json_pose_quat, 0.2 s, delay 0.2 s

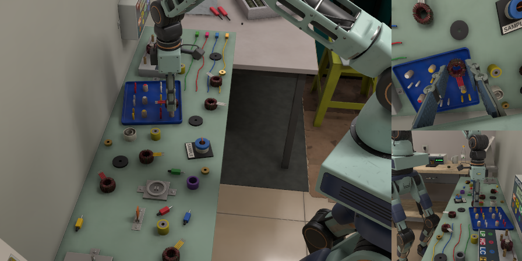R 615 13 68, -1 0 -100, -66 75 1, 39. Camera -100 834 933, 45 -59 -67, -79 -61 1
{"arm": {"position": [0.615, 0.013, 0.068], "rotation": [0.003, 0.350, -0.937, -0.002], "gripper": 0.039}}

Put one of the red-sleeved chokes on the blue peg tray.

{"arm": {"position": [0.615, 0.011, 0.064], "rotation": [0.002, 0.341, -0.940, 0.000], "gripper": 0.001}}
